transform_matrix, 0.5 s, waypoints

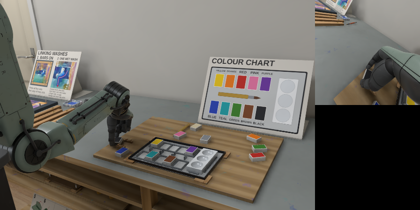R 548 -47 855, 1 24 -97, 100 3 2, 24, tips 19 25 148, 20 84 150, 8 52 88, -13 49 78. Camera -428 -471 1348, 91 23 -33, 21 -97 -8
matrix: -0.037 0.999 0.007 0.548 0.969 0.034 0.243 -0.047 0.242 0.016 -0.970 0.855; gripper: 0.024; thumb: 0.019 0.025 0.148; index: 0.020 0.084 0.150; middle: 0.008 0.052 0.088; ring: -0.013 0.049 0.078

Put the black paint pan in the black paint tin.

matrix: -0.033 0.999 0.009 0.544 0.970 0.030 0.242 -0.054 0.242 0.017 -0.970 0.880; gripper: 0.008; thumb: 0.020 0.036 0.146; index: 0.021 0.075 0.148; middle: 0.008 0.052 0.080; ring: -0.013 0.049 0.072
